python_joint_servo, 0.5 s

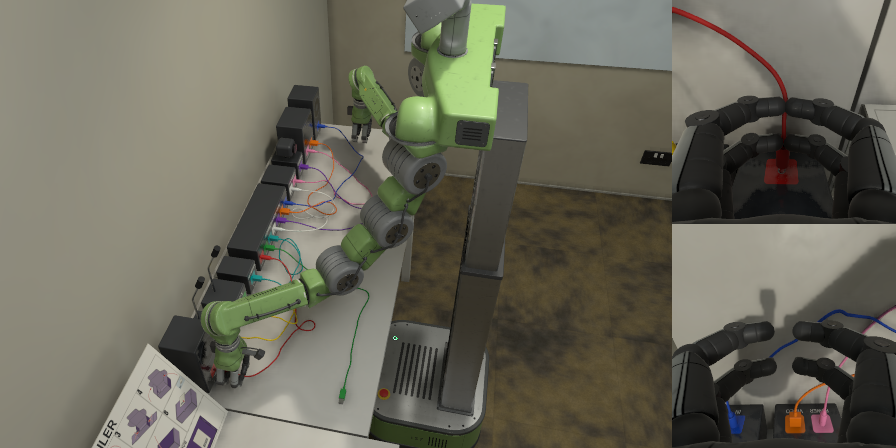R joints 50 -3 39 70 130 134 -10, 354 -520 926, 1 0 -100, -1 100 0, 14, tips 19 -15 131, 18 15 131, -18 15 131, -18 -15 131. L joints 39 24 14 58 143 116 13, 478 515 884, 2 -1 -100, -1 100 -1, 0, tips 18 8 131, 18 -6 132, -18 -8 130, -18 8 130. Torso joints 824. Base. Camera -30 1261 2249, 20 -69 -70, -97 -23 -4
right.servo_j([0.868, -0.056, 0.687, 1.219, 2.278, 2.337, -0.170])
right.gripper.move(0.014)
right.move_thumb(0.019, -0.015, 0.131)
right.move_index(0.018, 0.015, 0.131)
right.move_middle(-0.018, 0.015, 0.131)
right.move_ring(-0.018, -0.015, 0.131)
left.servo_j([0.682, 0.414, 0.236, 1.011, 2.489, 2.018, 0.231])
left.gripper.move(0.000)
left.move_thumb(0.018, 0.008, 0.131)
left.move_index(0.018, -0.006, 0.132)
left.move_middle(-0.018, -0.008, 0.130)
left.move_ring(-0.018, 0.008, 0.130)
torso.move(0.824)
base.move(0.000, 0.000, 0.000)

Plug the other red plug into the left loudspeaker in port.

right.servo_j([0.864, -0.050, 0.683, 1.215, 2.278, 2.334, -0.165])
right.gripper.move(0.015)
right.move_thumb(0.019, -0.015, 0.130)
right.move_index(0.018, 0.015, 0.130)
right.move_middle(-0.018, 0.015, 0.130)
right.move_ring(-0.018, -0.015, 0.130)
left.servo_j([0.667, 0.457, 0.217, 0.974, 2.503, 1.993, 0.257])
left.move_thumb(0.018, -0.011, 0.117)
left.move_index(0.018, 0.021, 0.109)
left.move_middle(-0.018, 0.016, 0.111)
left.move_ring(-0.018, -0.016, 0.112)
